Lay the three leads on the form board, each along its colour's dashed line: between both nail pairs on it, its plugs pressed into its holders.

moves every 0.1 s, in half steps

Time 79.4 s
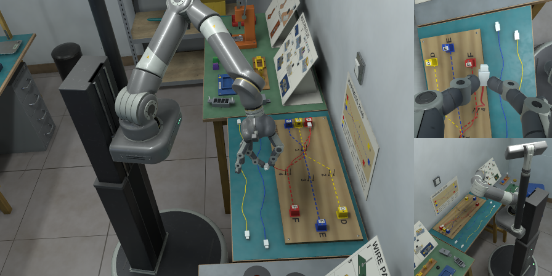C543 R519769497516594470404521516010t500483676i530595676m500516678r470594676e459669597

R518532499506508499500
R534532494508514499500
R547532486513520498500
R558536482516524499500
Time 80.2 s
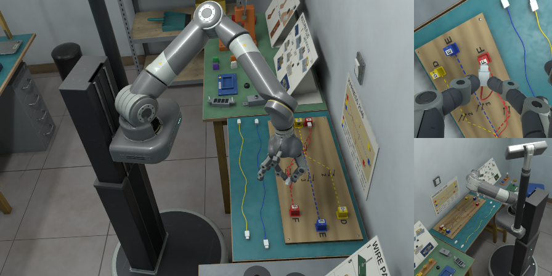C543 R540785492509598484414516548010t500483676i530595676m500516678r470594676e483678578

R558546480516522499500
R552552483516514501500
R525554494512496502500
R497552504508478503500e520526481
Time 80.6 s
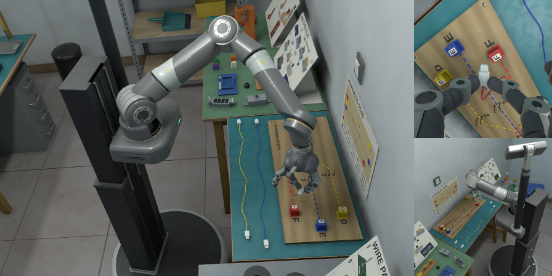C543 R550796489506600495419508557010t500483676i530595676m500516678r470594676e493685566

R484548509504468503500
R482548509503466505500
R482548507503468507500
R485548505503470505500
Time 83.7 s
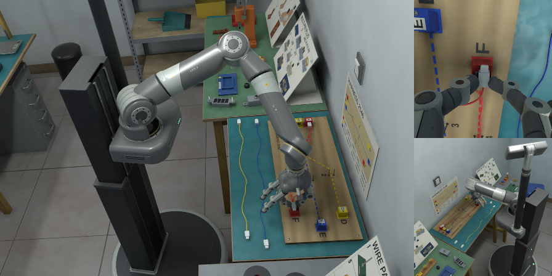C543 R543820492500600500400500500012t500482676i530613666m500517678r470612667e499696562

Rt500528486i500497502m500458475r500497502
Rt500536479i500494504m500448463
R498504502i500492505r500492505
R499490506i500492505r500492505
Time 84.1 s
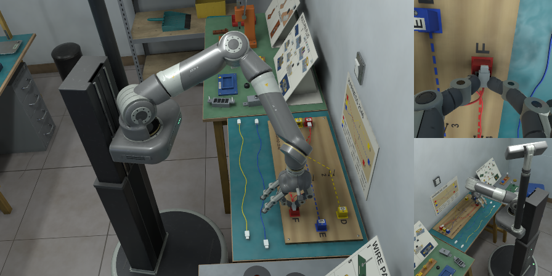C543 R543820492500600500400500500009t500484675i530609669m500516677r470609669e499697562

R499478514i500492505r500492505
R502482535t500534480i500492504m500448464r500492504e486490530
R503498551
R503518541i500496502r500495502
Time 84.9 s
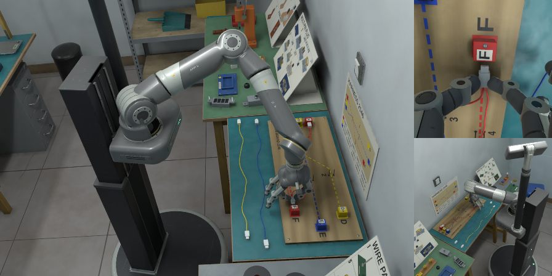C543 R544825502500600500400500500008t500484675i530596676m500516677r470595676e498699568

hold
hold
hold
R503500494497498506500
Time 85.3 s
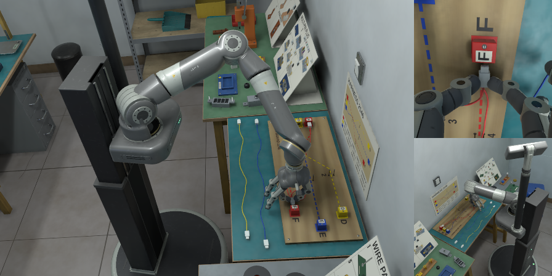C543 R544825502500600500400500500008t500484675i530595676m500516677r470595676e498699568

R506500491494496509500
R505500493
R501500492
R499500492
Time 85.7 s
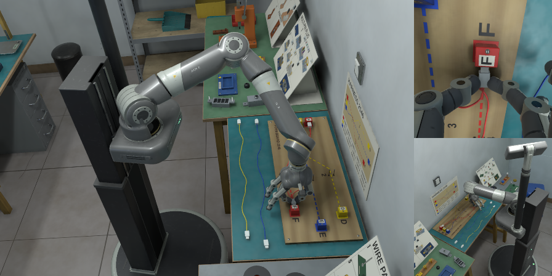C543 R545825500496600497400496498008t500484675i530595676m500516677r470595676e499701568

R499500492
R499502492
R500502490
R501502486
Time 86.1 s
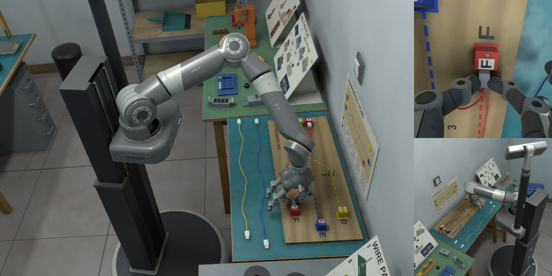C543 R545826499496600498400496498008t500485675i530595676m500516677r470595676e499701567

R499502484
R499502484
R501502484498500500500
R501502486
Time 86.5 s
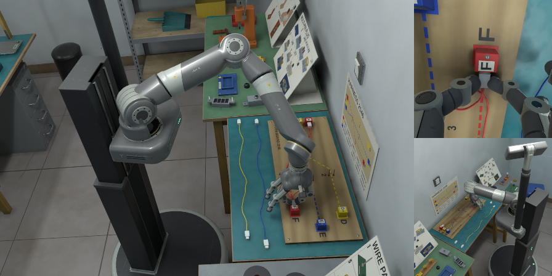C543 R545826499496600498400496498008t500485674i530595676m500516677r470595676e500702566

hold
hold
R499502484
R500502480
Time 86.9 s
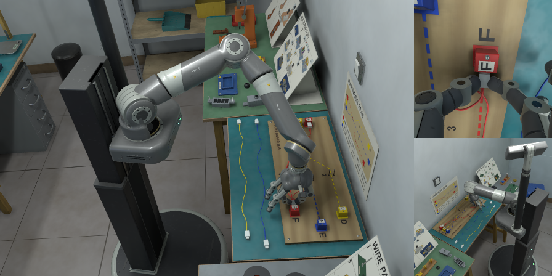C543 R545826498496600498400496498008t500485674i530595676m500516677r470595676e500702566

R500504478
R499504473
R499504471
R499504469
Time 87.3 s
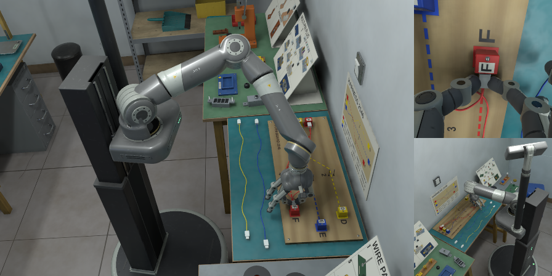C543 R545826497496600498400496498008t500485674i530595676m500516677r470595676e500702566

hold
hold
hold
R499502486t500530484i500499500m500453471
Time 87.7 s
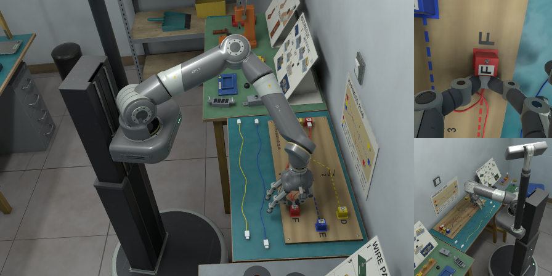C543 R545826497496600498400496498008t500485674i530595676m500516677r470595676e500702565

R499500492t500526487m500458476
R500500500t500524489m500461479
R499500506t500522490m500464481
R499500506t500521490m500466482
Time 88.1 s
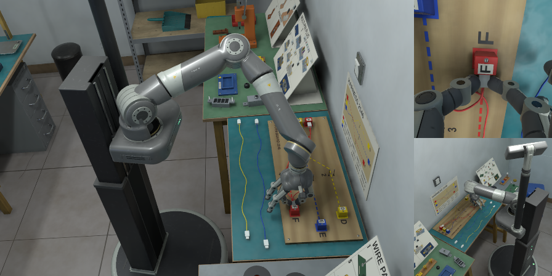C543 R544825497496600497400496499009t500484675i530594676m500516678r470595676e500701566

R501500506t500520491m500467484
Rm500468484
Rt500519492m500469485
R500500500500500500500 B500500500
hold
Rm500470485
hold
Rt500516493m500474488
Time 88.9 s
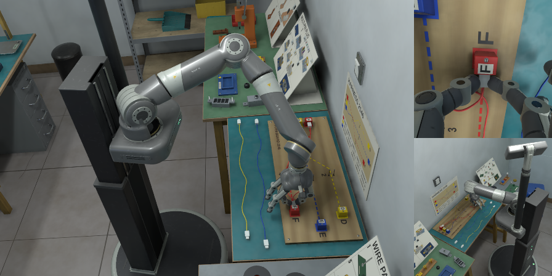C543 R545825497496600497400496499011t500483675i530594676m500517678r470595676e500701566

Rt500507498m500488496
Rt500499500m500501500
Rt500498500m500502500
Rt500497500m500503500
Rt500496500m500503500
Rt500494500i500513494m500504500r500512494
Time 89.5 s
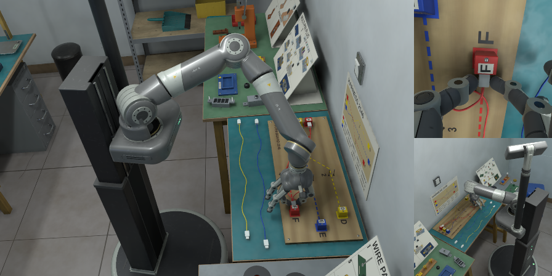C543 R545825498496600497400496499018t500480676i530594676m500521679r470595676e500701566

Ri500520489m500503499r500517491
Ri500523486r500517490
Rr500516489
R500498500i500512491r500514490
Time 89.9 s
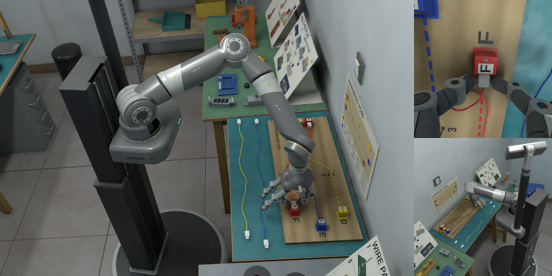C543 R545825497496600497400496499024t500476676i530618663m500523678r470615664e500701566

R500482502i500507494
R499462508r500506495
R492454523505500495500i500503497r500502498
R482454542510502488500
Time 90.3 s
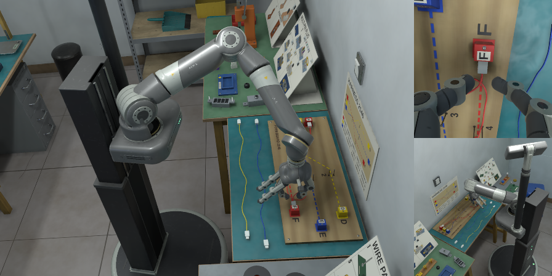C543 R543817501499600500400499499024t500476676i530624658m500523678r470621660e497695568

R473460562516502480500r500504496
R465466581521504475500
R462472589523504474500e450420507
R462474589523504472500e451426503
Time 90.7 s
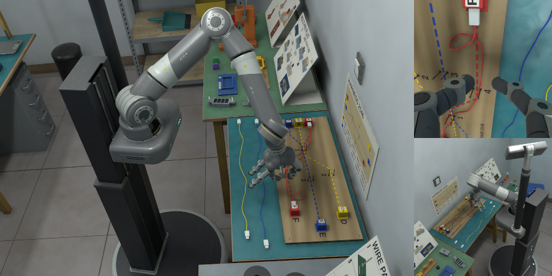C543 R536810519518597514402518503024t500476676i530625657m500523678r470622660e487678571

R461476593523504474500e451434501
R461478595520504479500e453442504
R461484595515502484500e455456514
R463490595512502488500e455466524
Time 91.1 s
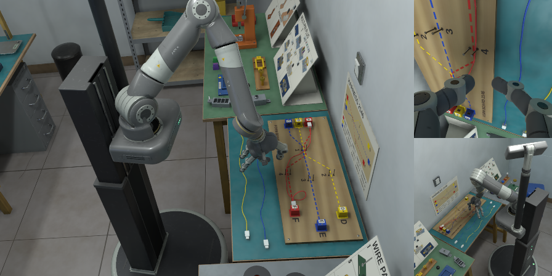C543 R528806540534591526406532509024t500476676i530625657m500523678r470622660e476665573

R462496599509500494500
R464500599
R464502599502500500500
R464504599502500500500
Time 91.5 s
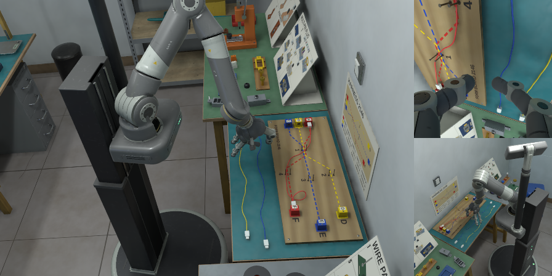C543 R519806562535589529406534510024t500476676i530625657m500523678r470622660e464660581

R464504599e446490541
R466504600502500502500e444492541
R466510600497498508500
R466514598492498511500
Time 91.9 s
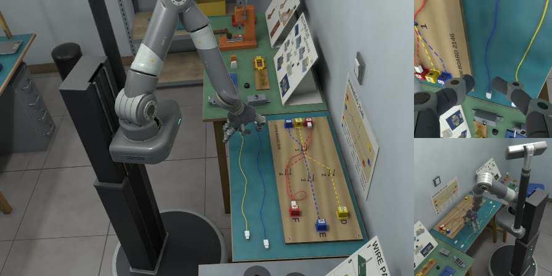C543 R511808584532591527405531509024t500476676i530625657m500523678r470622660e452658589

R470516586490498512500
R477516573489498514500
R480516564487496516500
R484514556487496514500
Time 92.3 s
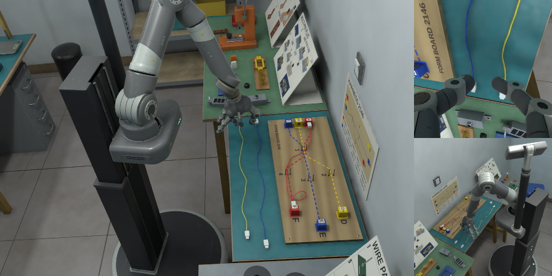C543 R506811600522596519402521505024t500476676i530625657m500523678r470622660e448656590

R487514550490498510500e500508512
R488514547492498511500e481522539
R486514546490498512500e463534558
R485514550488498512500e453542569
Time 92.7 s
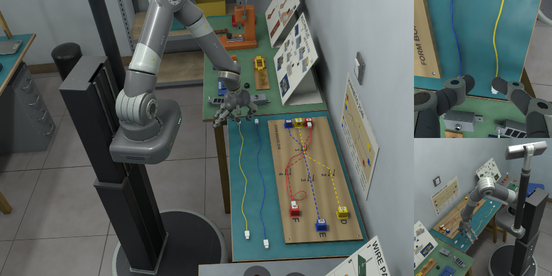C543 R502815610513598512401513502024t500476676i530625657m500523678r470622660e444660597

R481518562487498516500e452552573
R478522567485498518500
R482530558485498514500
R486536542490498510500
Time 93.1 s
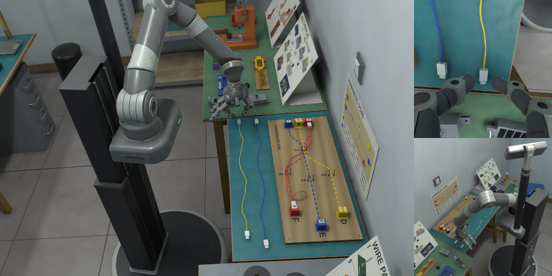C543 R498819622503600502400503499024t500476676i530625657m500523678r470622660e435673611

R492540523495500505500
R499538508
R500524502
R500508500502500500500
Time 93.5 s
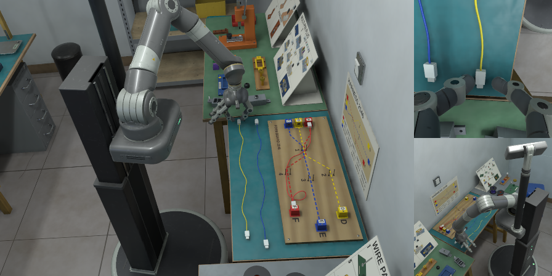C543 R497827625501600500400501499024t500476676i530625657m500523678r470622660e436680616

hold
hold
R500500498
R501504496
R503508496
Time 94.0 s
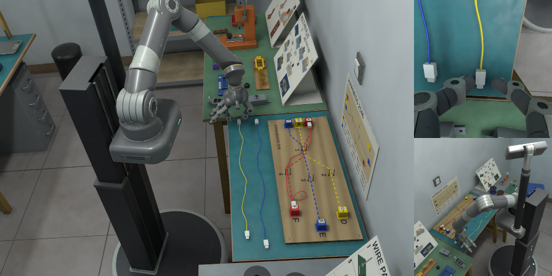C543 R497827625501600500400501499024t500476676i530625657m500523678r470622660e437680615

R503510496
R502510498
R500508498
R500508500
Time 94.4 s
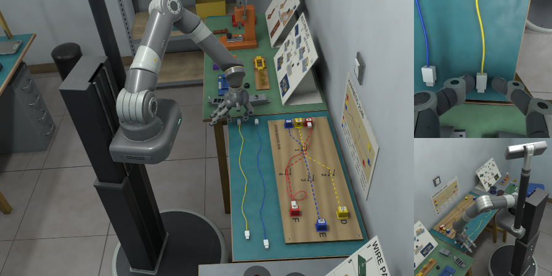C543 R498829624501600500400501499024t500476676i530625657m500523678r470622660e439681616

R500508500
R500508500
R500508500
R500500500r500503497
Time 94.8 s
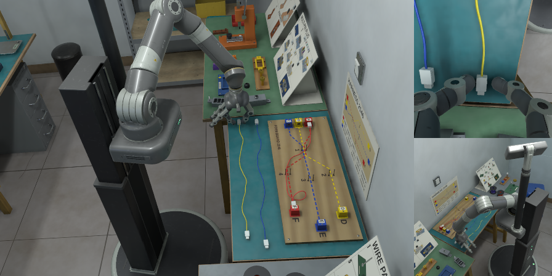C543 R498831624501600500400501499024t500476675i530625657m500523677r470622660e439682616

Rt500505499i500497503m500492498r500501499
Rt500511496i500493506m500483494r500498502
Rt500514495i500493506m500478492r500494505
Rt500513495i500492506m500483493r500492506
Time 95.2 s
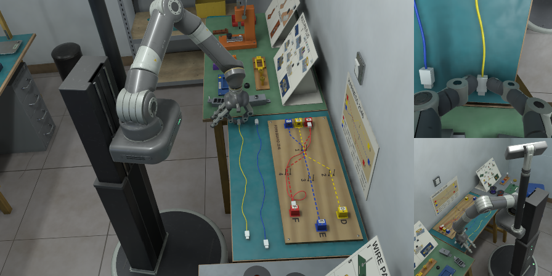C543 R498831624501600500400501499011t500481674i530620661m500515675r470619662e439682616

Rt500512496i500492506m500485494r500492506
Rt500510497i500492506m500488496r500492506
Rt500508498i500492505m500490497r500492505
R500500500500502500500t500510497i500492505m500486495r500494504
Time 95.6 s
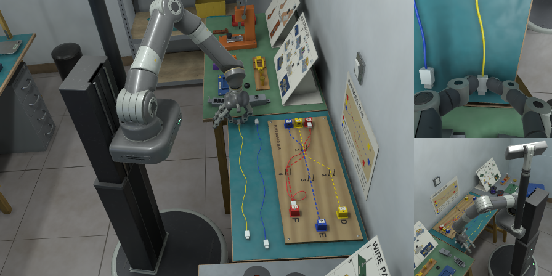C543 R498831624501600500400501499010t500482674i530611668m500515676r470609669e439682616

Rt500511496i500492505m500484494r500497502
Rt500512496i500492505r500497502
Ri500492505m500483494r500498501
Ri500494503r500499500
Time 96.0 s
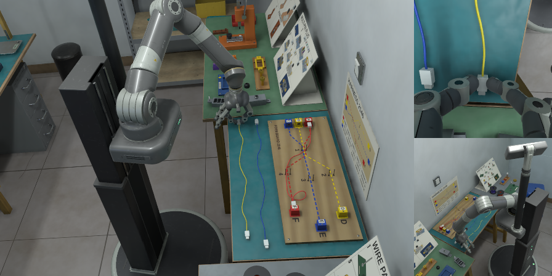C543 R498831624501600500400501500010t500482675i530601674m500515676r470604672e439682616

R500486500
R500468498m500483493r500498501
R513460494t500513495i500498501m500482492r500496502
R530462489
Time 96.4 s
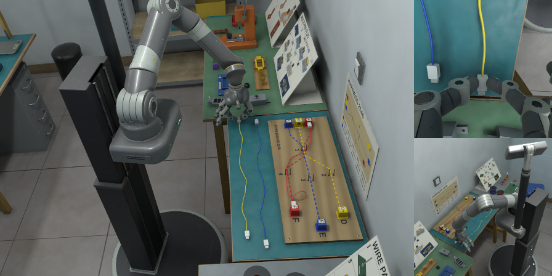C543 R499825624501600500400501500010t500482675i530597675m500515677r470603673e438679614

R557468486
R577476479i500498500r500497501
R588478475
R592478474i500499500m500481492r500497501
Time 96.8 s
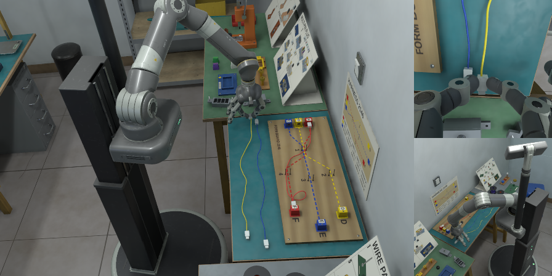C543 R514819620501600500400501500009t500482675i530594676m500515677r470598675e445679612

R594478474r500496502
R594480474
R594488474
R594498474
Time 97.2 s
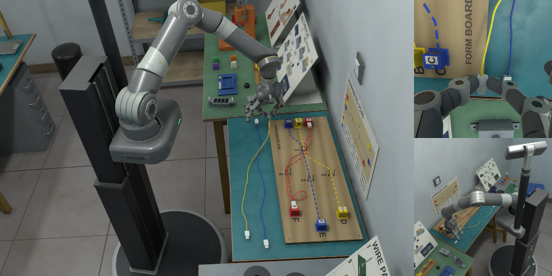C543 R535815615500600500400500500009t500482675i530595676m500515677r470595676e458684608

R588506475
R579510478
R555516486
R530520493
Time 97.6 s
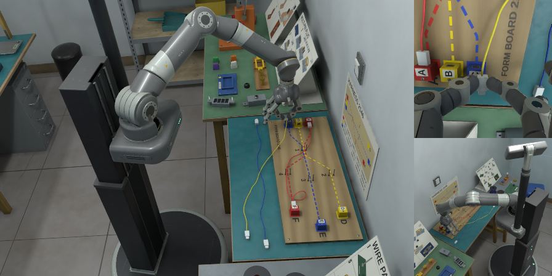C543 R552817610500600500400500500009t500482675i530595676m500515677r470595677e470693604

R511514498
hold
hold
hold
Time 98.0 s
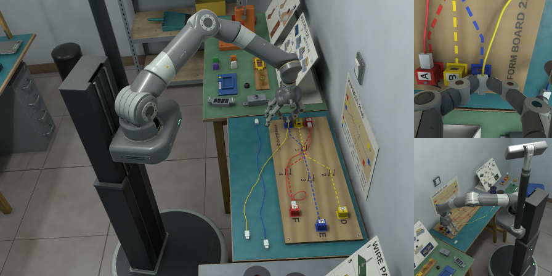C543 R553819610500600500400500500009t500482675i530595676m500515677r470595677e472694603

hold
R498502500t500510496m500484493
R498504500t500507498i500499500m500488495
R498506500t500505499m500492497
R500508500t500504499m500494498
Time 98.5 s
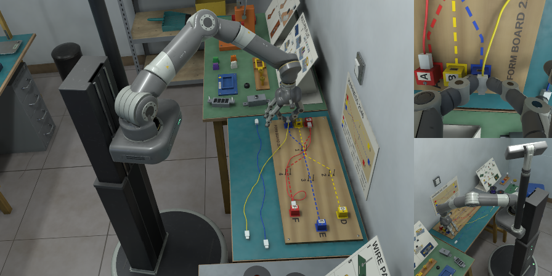C543 R553820610501600500400501500010t500481675i530594676m500515677r470595677e471694604

R498510500500500502500t500503499i500503499m500496499r500502499
R498512500i500507497m500497499r500505497
Rt500502499i500510496m500498499r500509495
Rt500502500i500510495m500498500r500511494
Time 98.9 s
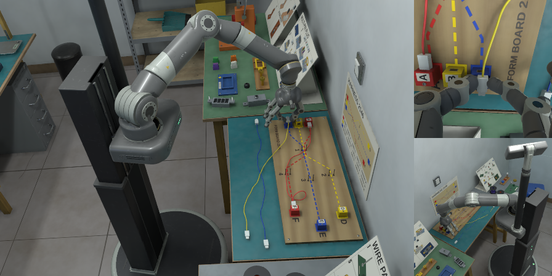C543 R553820610500600500400500500012t500481675i530600674m500516677r470599674e472695603

Rt500501500i500510495m500498500r500511494
Ri500509495m500498500r500509495
Ri500508495m500498499r500507495
Ri500505496r500506496
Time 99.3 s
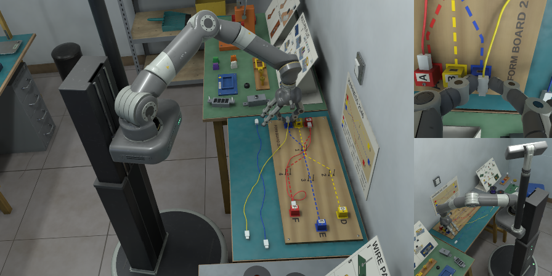C543 R553820610500600500400500500013t500481675i530611668m500517678r470610668e472695604

Ri500504496r500505497
Rt500503499i500504497m500492497r500504497
Rt500514494i500501499m500476489r500501500
Rt500527487i500496503m500459476r500496502
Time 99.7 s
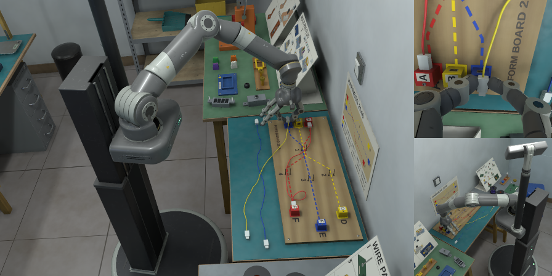C543 R553820610501600500400501500011t500481675i530616664m500516677r470616664e472695604

Rt500535481i500492505m500451466r500492505
R498504500i500492505r500493505
R501490496i500492505r500492505
R508478491i500492505m500451466r500492505
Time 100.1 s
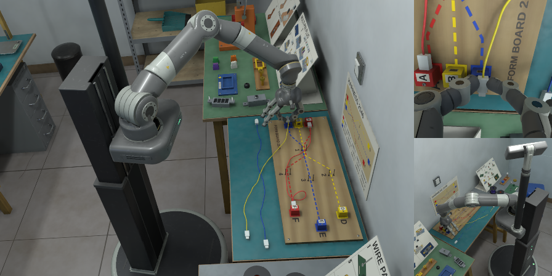C543 R553820610500600500400500500009t500483674i530607670m500515676r470608670e472695603

R525480476i500492505
R539494462i500491504r500494503
R546504458
R543508463i500495502r500495502
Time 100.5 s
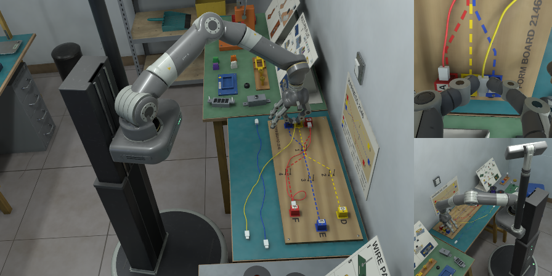C543 R561818603500600500400500500009t500483674i530597675m500515676r470600674e477696599

R529518477r500495502
R514530492
R506532503
R501528504
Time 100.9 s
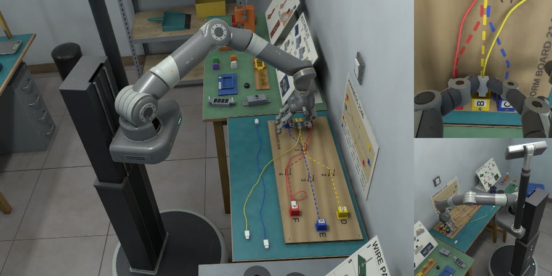C543 R565823600499600500400499500009t500483674i530595676m500515676r470596676e481702597

R500516502
hold
hold
hold
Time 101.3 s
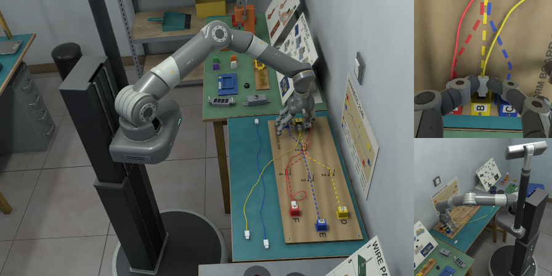C543 R565825601500600500400500500009t500483674i530595676m500515676r470595676e482703597

R502500502498498500500
R503500505496498499500
R501500504
R499500504
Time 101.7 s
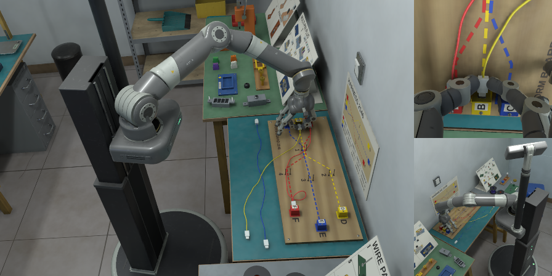C543 R565826602500600498400500499009t500483674i530595676m500515676r470595676e481704598

R499500504
R501500506
R501500508
R500502510
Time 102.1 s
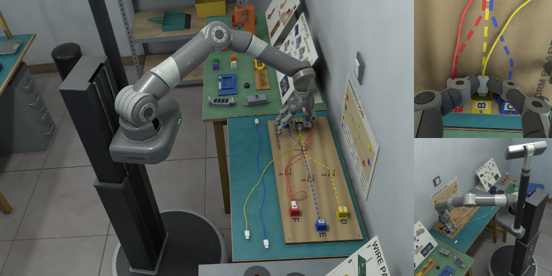C543 R565825602500600498400500499009t500483674i530595676m500515676r470595676e481704598

R499502514
R499502516
hold
hold
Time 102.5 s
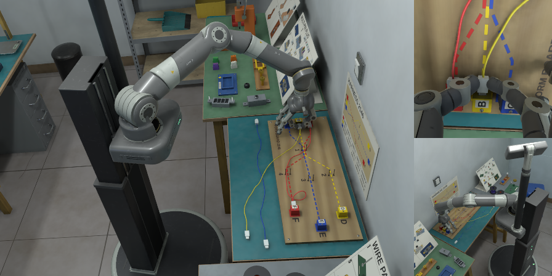C543 R565825603500600498400500499009t500483674i530595676m500515676r470595676e481705598

R500504512
hold
R499504516
R498504520
